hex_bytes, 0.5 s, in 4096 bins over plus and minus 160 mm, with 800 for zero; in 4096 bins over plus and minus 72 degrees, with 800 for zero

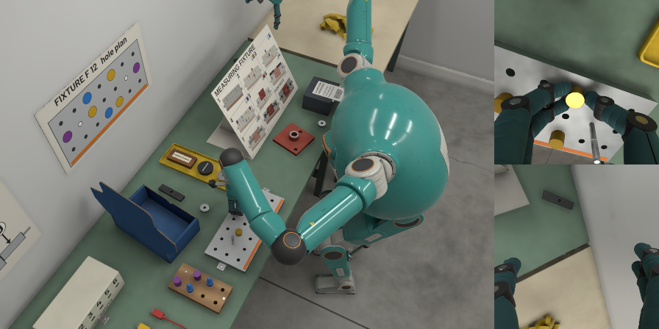R 55 1015 1530, -29 91 28, -68 -41 61, 126, tips 0 -75 146, 12 74 147, -12 74 147. L -36 1234 782, 7 100 -3, 17 1 99, 14, tips 0 17 145, 12 -14 146, -12 -15 147. Base. Camera 1272, -1 79 61, 100 1 0

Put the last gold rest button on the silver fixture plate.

8008008008008008000008008008008008008008008008007ED7C16228048237F8D2280082C8048007C28048007BC803800800800
